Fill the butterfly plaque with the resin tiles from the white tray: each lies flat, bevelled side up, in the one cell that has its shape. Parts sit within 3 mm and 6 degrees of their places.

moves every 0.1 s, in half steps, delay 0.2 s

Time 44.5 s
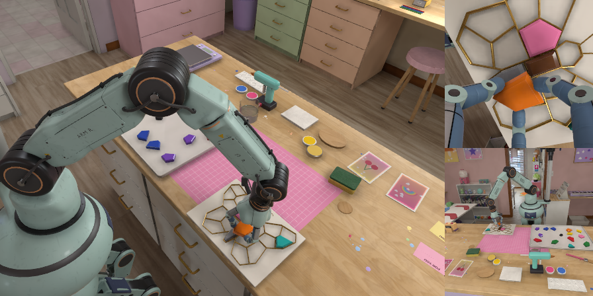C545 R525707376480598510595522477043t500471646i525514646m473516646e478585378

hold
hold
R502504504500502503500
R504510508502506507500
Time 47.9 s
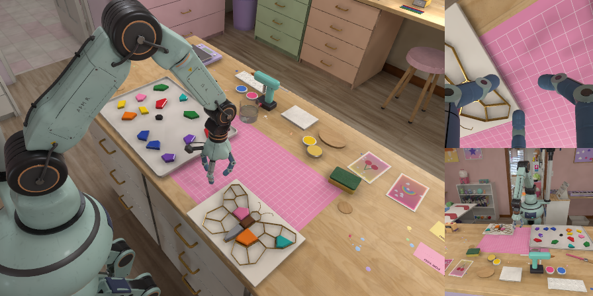C545 R501705430496599488519513597055t500464647i531518646m469518646e458574412

R454506596509416502500
R453508593508416503500
R453508593508414503500
R455510594506414505500
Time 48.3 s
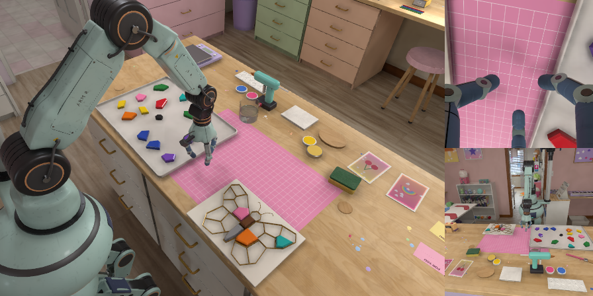C545 R490706450502600492456508590055t500464647i531518646m469518646e452574421

R457512591505418506500
R459512585505426506500
R468510567505442504500
R478510544503460502500
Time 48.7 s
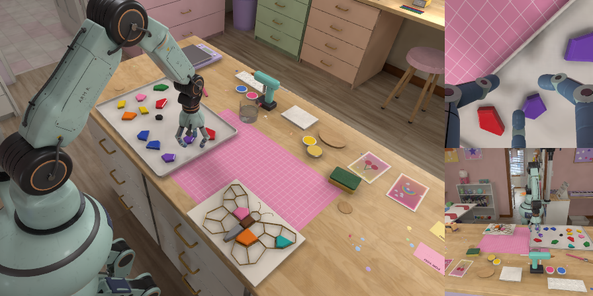C545 R480708471502600497411503546055t500464647i531518646m469518646e447577430

R490506523502478501500
hold
hold
hold
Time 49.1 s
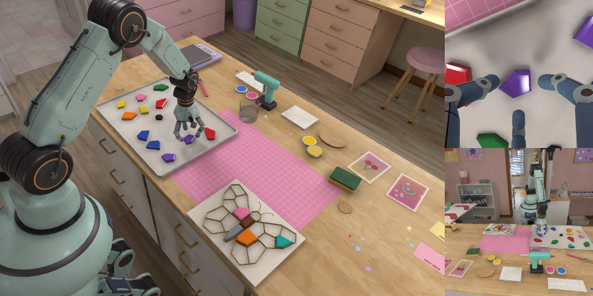C545 R475710481500600499401500514055t500464647i531518646m469518646e445581436

R501514498t500505500i496498500m504498500
R500528497
R500528497t500505500i496498500m504498500
R500520500t500505500i496498500m504498500
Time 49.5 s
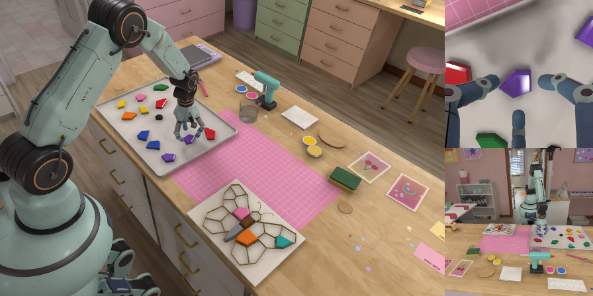C545 R475711481500600500401500514054t500465646i530518646m469517646e446582436

R500512500t500505500i496498500m504498500
R500504500t500505500i496497500m504498500
Rt500505500i496497500m504498500
Rt500505500i496497500m504498500
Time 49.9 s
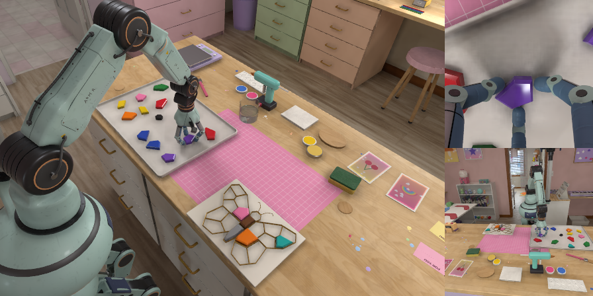C545 R475716481500600500401500514042t500472646i525515646m474515646e447585438

Rt500502499i497498499m503498499
Rt500505498i493496497m507496497
Rt500508496i489493495m511493495
R500498500i489494495
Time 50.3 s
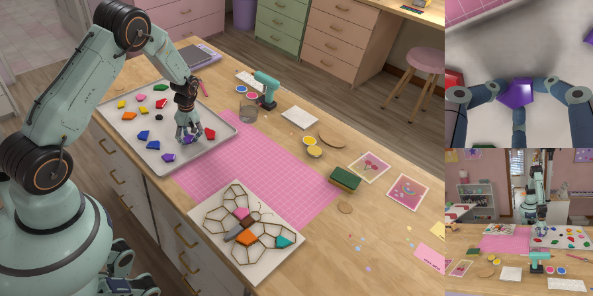C545 R475716481500600500401500514037t500474647i523514647m476514647e447584438

R500482500
R501468498t500508497m509494496
R506466489500508500500i491494496
R513472477500518500500
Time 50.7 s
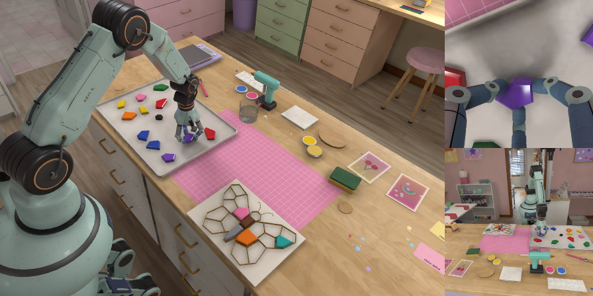C545 R475713481500600500401500514035t500475646i522513646m477513646e447583437

R525478451500536500500
R536482427500554500500
R548486406499570502500
R556488392500580500500
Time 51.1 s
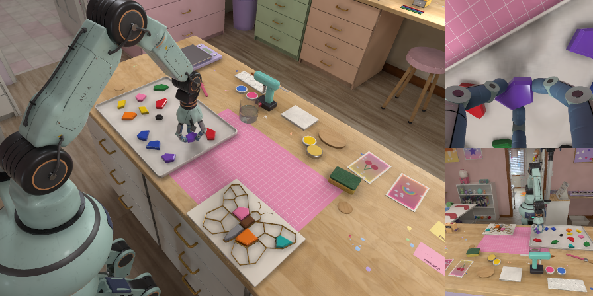C545 R479708473500600500406500534035t500475646i522513646m477513646e447578432

R559492389500584500500
R557494387500584500500
R557498387497584500500
R558500386497584500500
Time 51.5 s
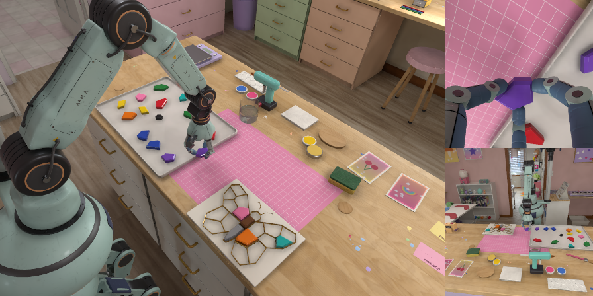C545 R491705450500600501442499581035t500475646i522513646m477513646e452573420

R558504390498582499500
R558508390498582499500
R556510392498580499500
R550512400500574500500
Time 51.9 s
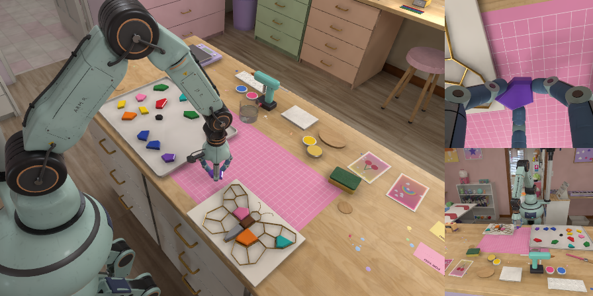C545 R504706426500600500502500600035t500475646i522513646m477513646e459572408

R537512423500556500500m509493496
R526512447498538499500
R515506474498520499500
hold
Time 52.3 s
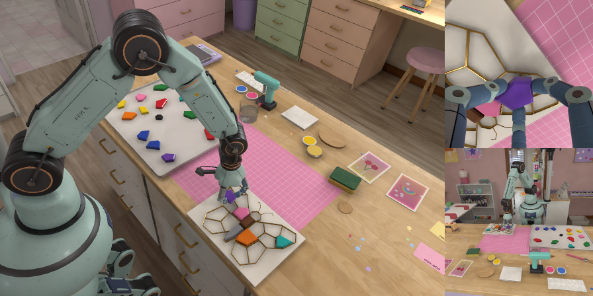C545 R514708407500600501549499587035t500475646i522513646m477513646e466574398

hold
R499500502498500499500
hold
hold
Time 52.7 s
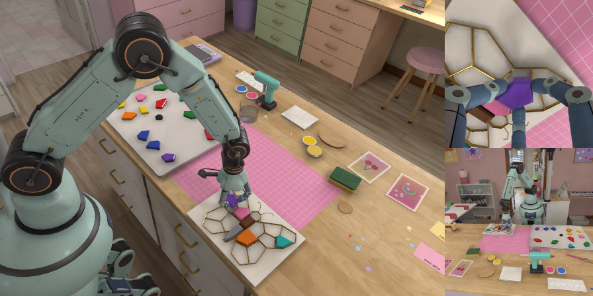C545 R515709405500600500554500584035t500475646i522513646m477513646e467575397

R499512502494502501500
R496522502492504501500
R498522503
R500516500498500499500
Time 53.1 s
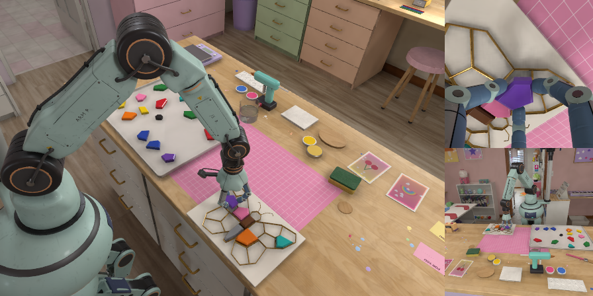C545 R515711405500600497555502583035t500475646i522513646m477513646e467576397

hold
R500502500
hold
hold
R500502500t500507498i494495498m506495498
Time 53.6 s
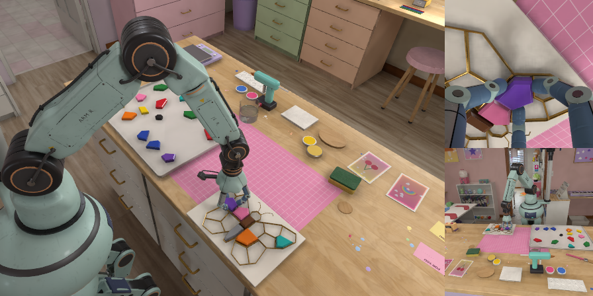C545 R515713405500600496556503583035t500475646i522513646m477513646e469578399

Rt500502499i498498499m502498499
Rt500499500i501501500m499501500
R500498500t500497500i503502500m498502500
R500486500t500496500i505503501m496503500
R499472502t500487500i512507501m489506500
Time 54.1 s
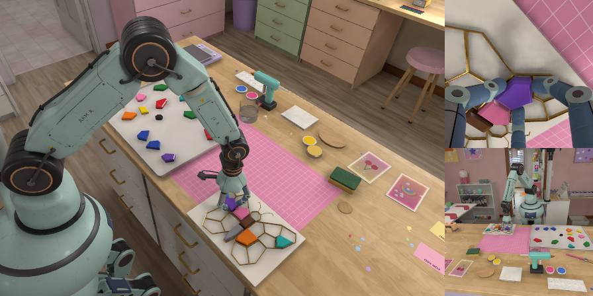C545 R515713405500600496556503583037t500473647i522513646m476513646e469578399

R493472509500494500500t500489500i509505501m492505500
R484478523500486500500t500493500
R469486547500472500500
R453488570500458500500
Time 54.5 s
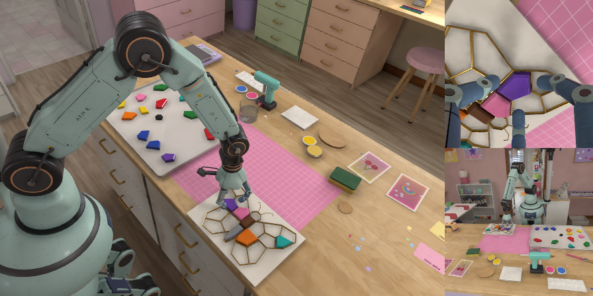C545 R514709406501600496554503584057t500463647i531518647m468518646e466575399

R438492589502446501500
R430492603502438501500
R427494608502434501500
R427496608502434501500
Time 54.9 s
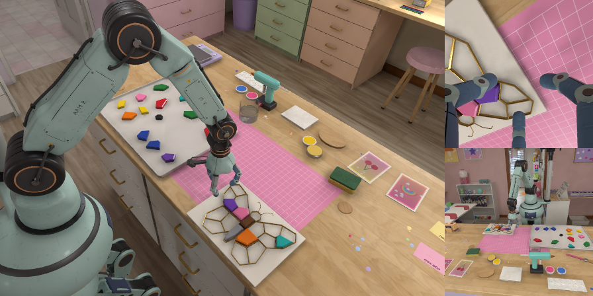C545 R505706419502600497527503596061t500461647i533519647m467519646e460571405

R427498608502436501500i501500500
R427498608500436503500
R428498606500436503500
R427498608503434502500
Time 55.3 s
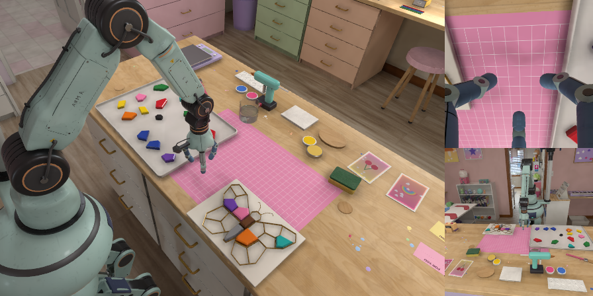C545 R488705443503600498477503597061t500461647i533519647m467519646e451570416

R427500608503434502500
R427502608500434503500
R427502608500434503500
R428502606502436501500
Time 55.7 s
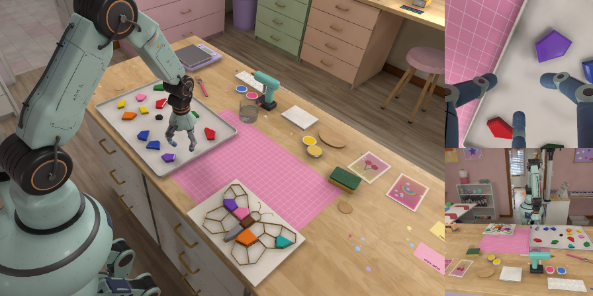C545 R472705466503600499434502575061t500461647i533519647m467519646e443571427

R427502608502434501500
R427504608500434503500
R427506608500434503500
R427508608502436501500
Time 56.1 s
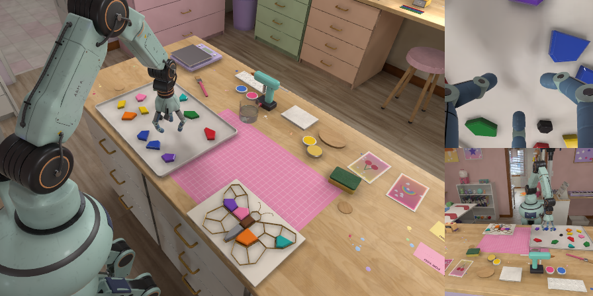C545 R456705489502600500406502534061t500461647i533519647m467519646e435576438

R429508604502436501500
R428508606502436501500
R428508606502436501500
R428510606502436501500
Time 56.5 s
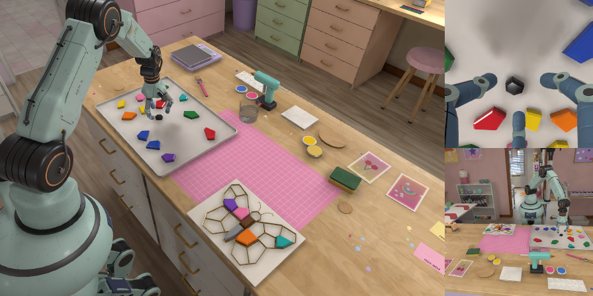C545 R440706513501600500401501484061t500461647i533519647m467519646e426586450

R430512600502438501500
R435512594502442501500
R451510573502456501500
R465510551502470501500
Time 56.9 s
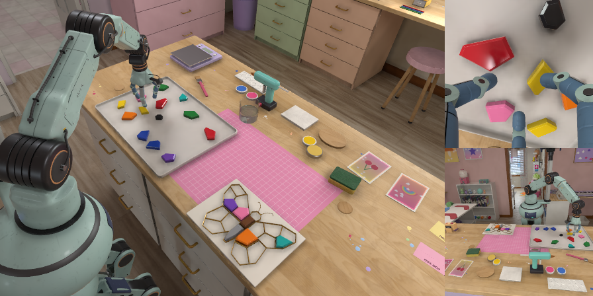C545 R424708536500600500420500440061t500461647i534519647m467519646e417602462

R486506525502486501500
R497502508
hold
R500500500500500500500
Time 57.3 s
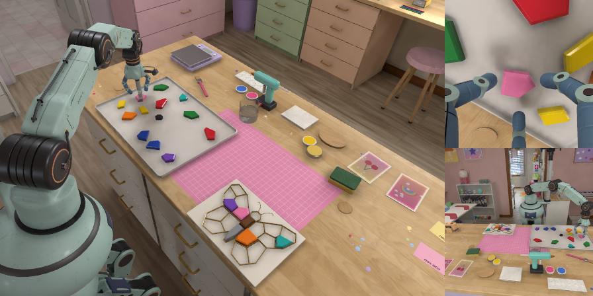C545 R415710547500600499437499422061t500461647i534519647m467519646e412616467

R502500501
hold
R501502498t500505500i495498500m504498500
R502514501
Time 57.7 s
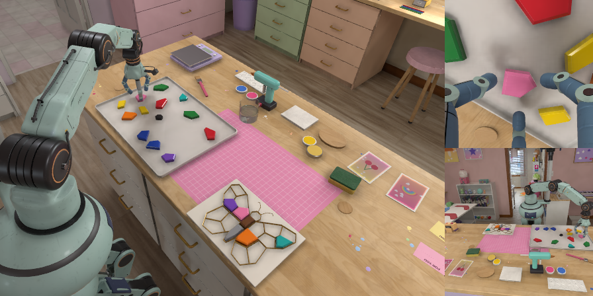C545 R416710548500600500437500422061t500461647i534519647m467519646e412617467

R502524504t500505500i495498500m504498500
R500528503t500505500i496497500m504498500
R500520500t500505500i496497500m504498500
R501512498t500505500i496497500m504498500
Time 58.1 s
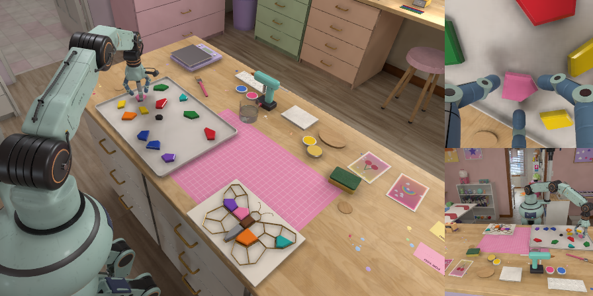C545 R416713548500600500437499422053t500466647i529517647m470518646e412619468

R500504500t500505500i495497500m504498500
Rt500501500i498499500m504498500
Rt500503499i496498499m503498499
Rt500506498i492495497m506496498
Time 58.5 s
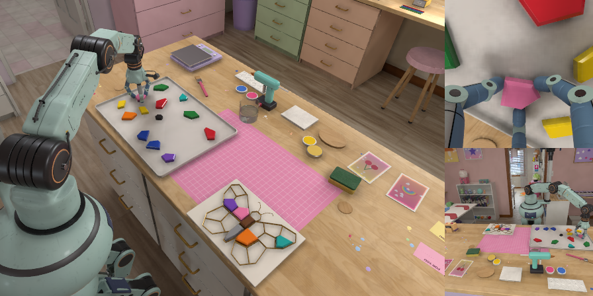C545 R416715548500600500437500422043t500471647i526515647m474516647e412621468

Rt500510497i488493495m510494496
Rt500509497
R500498500
R500484500
R501468498501502498500
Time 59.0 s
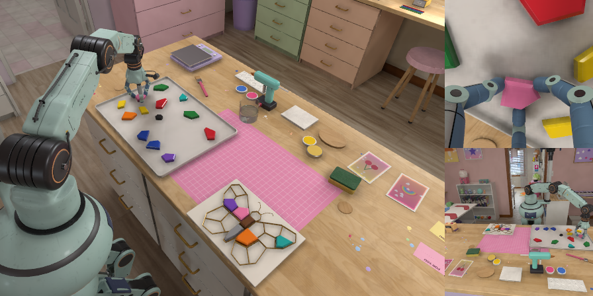C545 R416716548500600500437500422041t500472647i525514647m475515646e412621468

R507466491501508498500
R517472478500516500500
R533482455500528500500
R550486432501542498500
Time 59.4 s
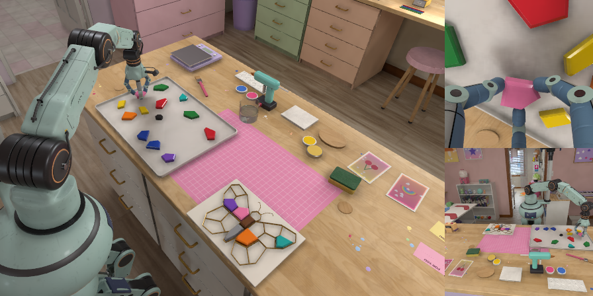C545 R417710546500600500434500425041t500472647i525514647m475515646e412616467

R564488411502556497500
R573490400501564496500
R577490395500566497500
R575492394498568496500
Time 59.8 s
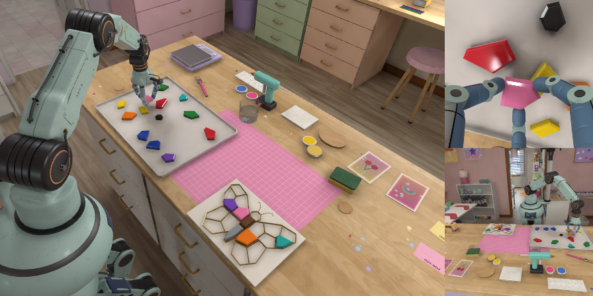C545 R429707530502600502412503453041t500472647i525514647m475515646e418599460

R575494394498568496500
R578494393498568496500
R577494395498566496500
R578494393495568496500m511495496
